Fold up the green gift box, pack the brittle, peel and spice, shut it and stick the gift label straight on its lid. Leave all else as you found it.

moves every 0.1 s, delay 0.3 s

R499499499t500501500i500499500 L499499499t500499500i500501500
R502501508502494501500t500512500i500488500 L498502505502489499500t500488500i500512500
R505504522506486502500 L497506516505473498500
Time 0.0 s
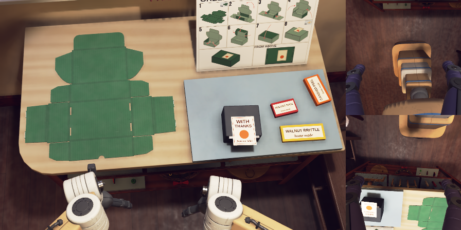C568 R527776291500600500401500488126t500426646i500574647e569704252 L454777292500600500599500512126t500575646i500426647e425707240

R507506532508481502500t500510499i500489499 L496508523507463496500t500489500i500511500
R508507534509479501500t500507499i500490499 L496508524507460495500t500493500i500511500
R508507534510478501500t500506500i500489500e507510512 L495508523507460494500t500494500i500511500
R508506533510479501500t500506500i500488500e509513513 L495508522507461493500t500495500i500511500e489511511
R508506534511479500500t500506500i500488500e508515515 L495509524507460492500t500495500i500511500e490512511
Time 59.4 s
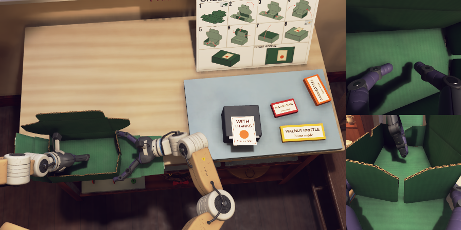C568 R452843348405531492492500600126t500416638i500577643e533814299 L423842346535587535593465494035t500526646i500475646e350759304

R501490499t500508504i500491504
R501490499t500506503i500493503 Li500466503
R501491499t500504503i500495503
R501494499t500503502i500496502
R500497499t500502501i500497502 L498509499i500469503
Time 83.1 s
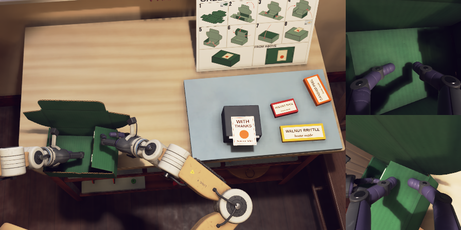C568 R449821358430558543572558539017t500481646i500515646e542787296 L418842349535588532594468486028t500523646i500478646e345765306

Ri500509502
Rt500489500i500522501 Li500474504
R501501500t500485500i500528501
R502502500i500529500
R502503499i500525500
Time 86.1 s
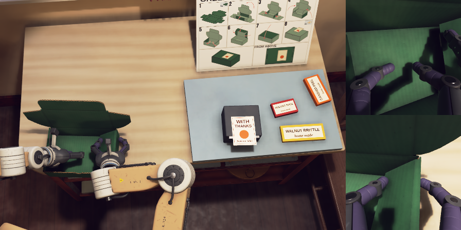C568 R449838359491564577600507506051t500466646i500533647e504772313 L419842349535588532594468486029t500523646i500478646e346765306

R501500500500501499500
Rt500502499
Li500470503
R500499499
R500499499500500498500t500501500i500495500
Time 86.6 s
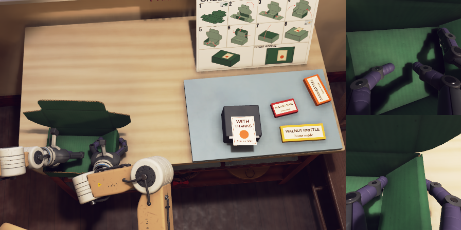C568 R449840359502563578600500497052t500465647i500534647e488766312 L419842349535588532594468486029t500523646i500477647e346765306

R501499499499500494500t500501500e490490496
R503499499497500492500t500501500i500495500e485486493
R502499499497500491500t500501500i500495500e483486492 Li500469503
R503499499497500490500t500501500i500495500e481489492
R503499499497501489500i500495500e479490492
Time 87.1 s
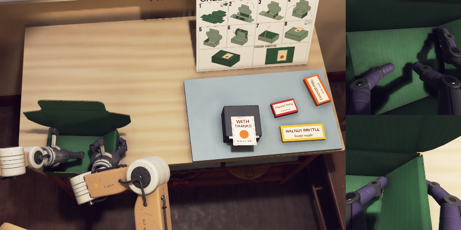C568 R449840359506563577600494497049t500465646i500530647e485764311 L419842349535588532594468486029t500523646i500477646e346765306

R503501499496501489500t500501500i500495500e478493492
R503501499496501489500t500501500i500495500e478494491
R502500499497501491500i500495500
R502499499i500495500
Ri500495500
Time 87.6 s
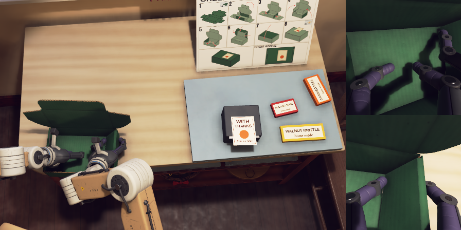C568 R451840359519566573597475497042t500464646i500523647e475757306 L419842349535588532594468486029t500523646i500477646e346765307

R502499500i500495500
R502498499500500502500i500499500
R502498499501499506500t500513497i500485494 Li500468503
R502498499502499508500t500525493i500471485e514495501
R502498499503500509500t500531489i500462476
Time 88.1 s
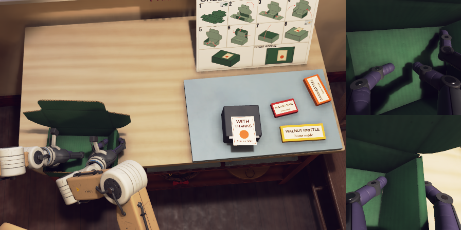C568 R452840359523566572595469497037t500464646i500517647e471757305 L419842349535588532594468486029t500523646i500477646e346765306

R500498499502500510500t500519494i500468481
R500498498502500510500t500519493i500466478
R499498498502499510500t500517494i500468479
R498498498502499509500t500521492i500464477
R497497498503500510500i500466478
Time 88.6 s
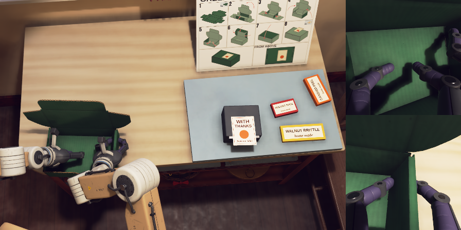C568 R454840359513566574599485497016t500477643i500510644e479755306 L419842349535588532594468486030t500523646i500477646e346765306

R497497498503500510500t500515494i500468480e519505504 Li500471503
R498497498502499510500i500468479 Li500472503
R498496498502499510500t500516493
R497496498502499508500 Li500473503
hold
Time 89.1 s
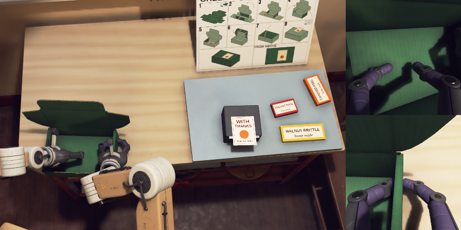C568 R454840359501564577600502496003t500484643i500504643e488756307 L419842349534588532594468486032t500523646i500475647e346765306

R496496499501500502500 Li500474503
Li500474504
R496496498 Li500475504
hold
Li500475504
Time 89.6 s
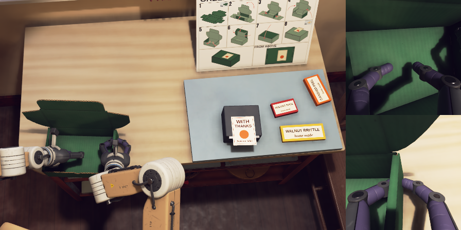C568 R455840359495563578599511497003t500483643i500503643e494757308 L419842349534588532594468486032t500523646i500475647e346765306

R496496498501499499500t500513495i500477486 L498506499i500476504
R496497498500499495500t500509497i500481490 L498500499
R496497499500500493500t500506498i500485493 L498495499
R497497499500500492500t500505498i500489494 L498491499i500480502
R498498498500500492500t500505498i500491495 L498487499i500487501
R499498498500500492500t500502499i500494497 L500485498i500498500
R499500499500500493500t500498501i500500499 L499478499502500501500i500517497
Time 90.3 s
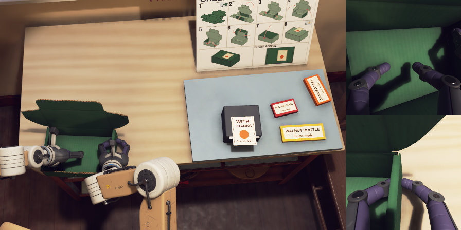C568 R454840359499563578600505498004t500481644i500502644e490756308 L418840349534589531594468486040t500523646i500467650e346764306

R499504499t500497501i500502501 L496468500506498505500i500521496
R500506498t500501500i500499500 L490466501509496509500i500518496
R501506498i500499501 L483475502510495511500
R500506499i500497499 L476486504510494511500
R500509499t500503499i500496498 L471494506511493512500e506486491
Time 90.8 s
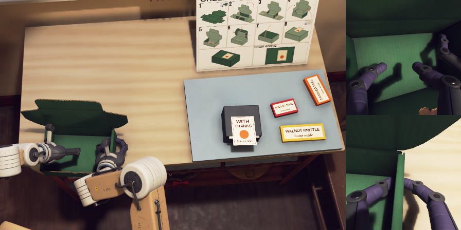C568 R453841359506563578600492498009t500479645i500504644e483756307 L417830349531588535595472486039t500523646i500468649e346757303

R501510499t500503499i500494497 L471502507512493511500
R501511500t500504499i500494497 L475508508513494509500
R501511500t500505499i500493497 L483517510514496506500
Ri500492496 L493527511516498503500
L500534512515499500500
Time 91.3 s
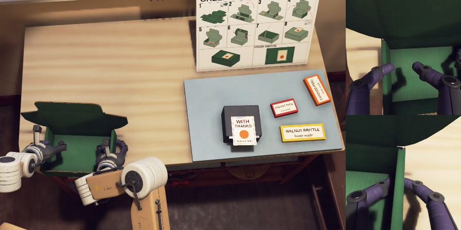C568 R453842359506565576600493498007t500480645i500503644e484757308 L403823352508583555600494494030t500523646i500477646e350748297

Rt500505499i500491496 L503536513513500499500
L502527510509500500500
L501513504505500500500
Rt500505498i500490496 L501503500
hold
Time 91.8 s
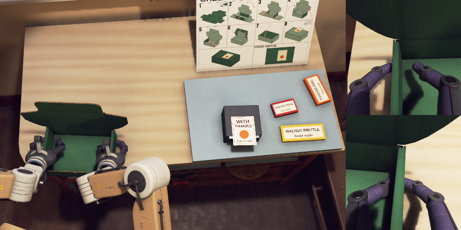C568 R453843359505566575600493499005t500481645i500503644e485757308 L399838359502566575600500498030t500523646i500477646e356758303

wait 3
L501498500
hold
L501499500
hold
hold
R500506500 Li500501500
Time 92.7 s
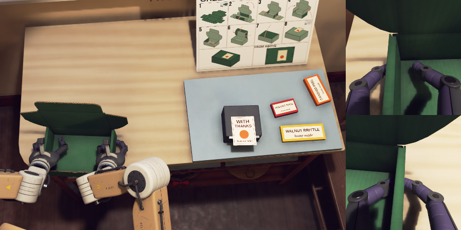C568 R453843359505566575600493499005t500481645i500503645e485757308 L399842361502563577600500498030t500523646i500477646e359761304

R500502500
R498500499506501499500
R497498499
R494498500 Li500502500
R493498501504502499500
hold
Li500507499
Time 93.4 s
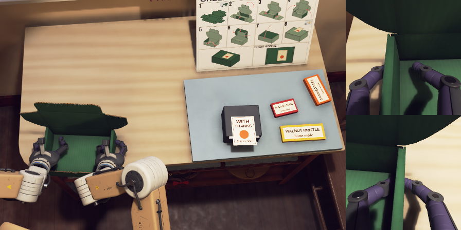C568 R453842358506565576600493498005t500481645i500503645e483757308 L399842361502563577600500498031t500523646i500476647e359761304

Li500508499
Li500509498
Li500510498
R498499500502501495500e482498496 L498500500i500511498
R497498501502501491500e472495492 L494500501500501499500i500512497
R497498502502501489500 L491499501
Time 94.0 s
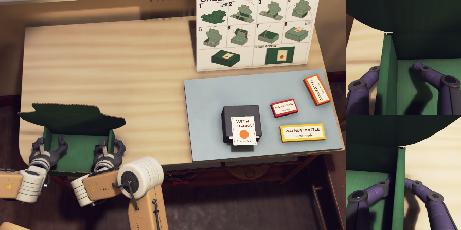C568 R452842359507564577600493497005t500481645i500503645e481757308 L399841361501563578600501498034t500523646i500472648e359761304

R497499502501501490500 L491499501500501500500i500509497
R498501501501501493500t500508498 L495500501i500507498
R500504500
R500506500 Li500503499
R500507500 Li500502500
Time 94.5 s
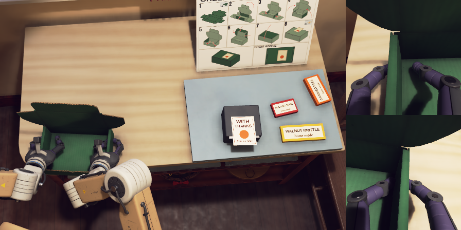C568 R451841359514563576598480498005t500480645i500502645e473756305 L396841362503563578600500496026t500523646i500480646e355761305

R500509499 L500499499i500501500
R501510499 Li500500501
R501510499 Li500499500
Li500499500
Li500497500
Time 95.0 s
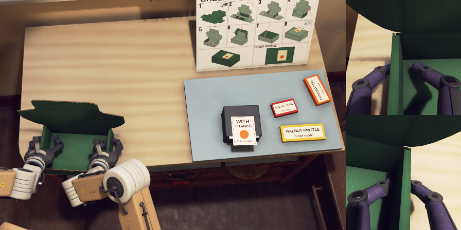C568 R451842360515564575598478498005t500480645i500502645e473756305 L395842362502563577600500497025t500523646i500481646e354761305

hold
R501508499t500509497i500488494 L500499499500501500500t500495500i500504500
R500504499503501498500t500516494i500479487 L498499501i500504500
R499501498501500499500t500519492i500474483 L496498503500501500500t500495500i500504500
R499500498t500520492 L497498503501501500500t500495500i500504500
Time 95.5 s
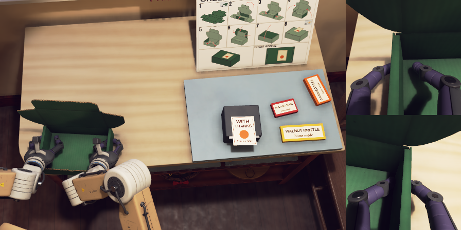C568 R451842360515565575598479498005t500480645i500502645e473756305 L395842362503563577600500496028t500523646i500479646e354761305

Ri500473483 Lt500495500i500504500
Lt500495500i500504500
R500500499 Lt500495500i500504500
Lt500495500i500499500
R500499499 L500499499t500495500i500499500
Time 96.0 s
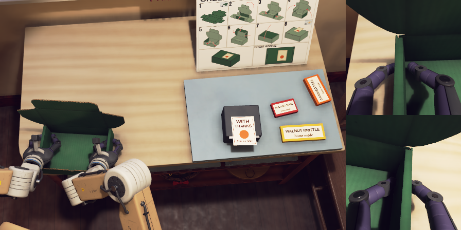C568 R450842359515565574598479499004t500482645i500502645e473756305 L394841363503563577600500495013t500514646i500485646e352761305

R500496499 L500496499t500499500i500501500
R498492500501499500500 L498492498t500493496i500513495
R492491507501495500500 L491491497500496500500t500486492i500525489
R485492512501492500500 L485491496500491500500t500480489i500531483
R489495509501494500500 L489494496i500529484
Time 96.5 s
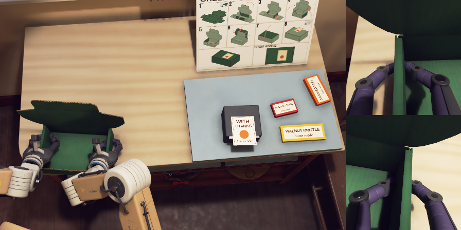C568 R450841359515565574598478499004t500482645i500502645e473756305 L394841363504563577600500495008t500510646i500485647e352760305

Rt500516493i500476485
Rt500514495i500479488 L500498499500499500500
Rt500516493i500477485
Rt500518492i500474483
Rt500519492i500473482
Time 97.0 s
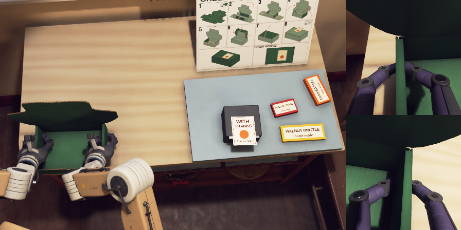C568 R446839363509564576597479506004t500482645i500502645e475755305 L389838362498563577600500503003t500508645i500488646e351758303

hold
hold
L501499498
R501500499
hold
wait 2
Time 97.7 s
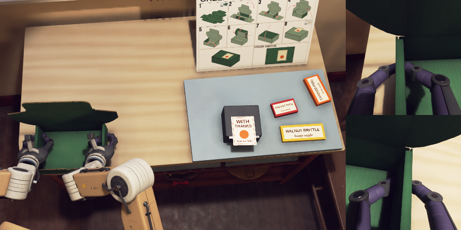C568 R446839363509564576598479506004t500482645i500502645e475755305 L390838362497563577600500504003t500508645i500488646e352758303

B500497500
B502488502
B504477504
B506465505
R502499499 B508455507
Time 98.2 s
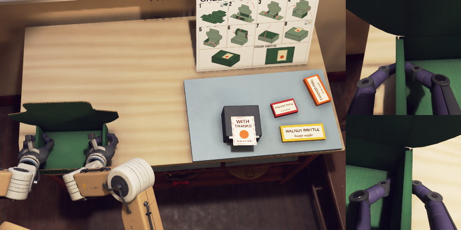C568 R447839363509564576597479506004t500482645i500502645e476755305 L390838362497563577600500503003t500508645i500488646e353758303

B509447509
B510441509
B510439509
B510439509
R500498498500499499500 B510442509
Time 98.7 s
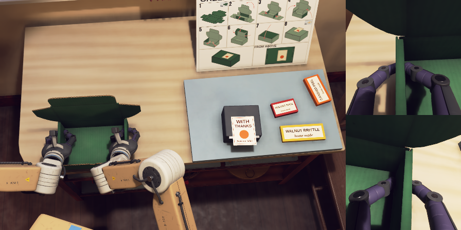C568 R467839369507564576597479509004t500482645i500502645e495755311 L410838366495563577600500506003t500508645i500488646e372758306

B509447508
B508455507
B506466505
L497499498 B504477504
B502490502
